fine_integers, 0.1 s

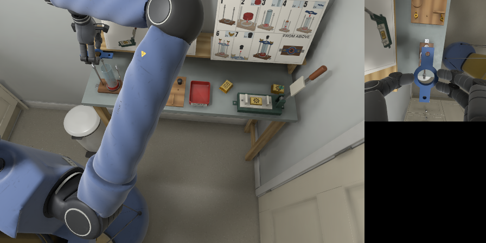R 583 132 1071, 0 4 -100, -93 -38 -1, 46, tips 0 -35 159, 15 34 161, -15 34 161. Base. Camera 115 -495 1856, 40 19 -90, 44 -90 1
58317,13190,107103,-25815,17350,333,4599,0,-3473,15930,1517,3367,16054,-1517,3384,16097,0,0,0

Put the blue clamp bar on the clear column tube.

58601,12798,106615,-25736,17460,348,3128,0,-2069,15230,1517,2171,15563,-1517,2188,15606,2,1,3
